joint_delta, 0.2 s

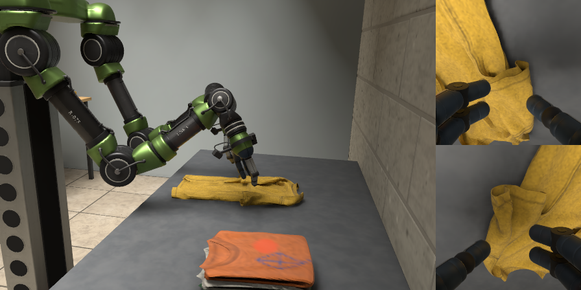R joints -14 27 100 -29 -101 -106, 655 -105 894, 25 26 -93, -44 89 13, 35, tips 0 -25 145, 12 28 146, -12 27 146. L joints -13 20 110 -29 -103 -108, 607 122 884, 25 -26 -93, 43 89 -13, 33, tips 0 26 145, 12 -25 146, -12 -25 147. Torso joints 508. Base. Camera 677 -1136 1268, -11 96 -26, 99 12 1

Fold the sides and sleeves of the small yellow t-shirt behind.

R500489507500485542497t500501500i500498500m500499501 L512512468505505545501i500500500m500499500 B500500500
